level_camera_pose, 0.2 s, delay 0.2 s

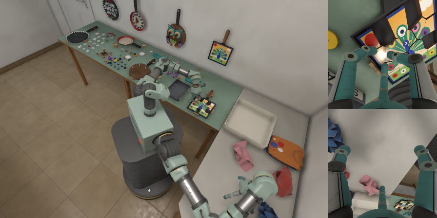R 448 924 148, 0 100 0, -68 0 73, 142, tips 0 -82 147, 71 41 147, -71 41 147. L 351 1097 941, 22 96 -16, 79 -27 -55, 32, tips 0 20 144, 26 -7 146, -25 -7 146. Base. Camera 1128, 4 80 60, 100 -5 0
R612731287500600500432500573142t500500500i500500500m500500500 L588774485522596484579473445032t500500500i500500500m500500500 B500500500

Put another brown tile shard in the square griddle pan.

L588773485522596484579473445052t500513503i504490500m496489500
